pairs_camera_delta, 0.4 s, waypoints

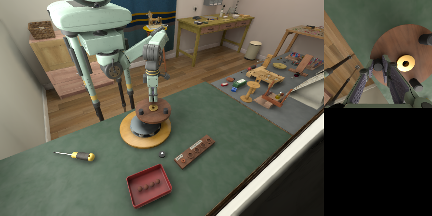R -49 -61 804, -2 73 68, 7 68 -73, 22. Base. Camera 619, 2 -74 -67

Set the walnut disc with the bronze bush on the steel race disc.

position x=-39 y=+31 z=-20 rotation rx=-1.0 ry=+0.1 rz=+0.2 grip=-22 | base forward=-1 left=+0 turn_left=+0.0
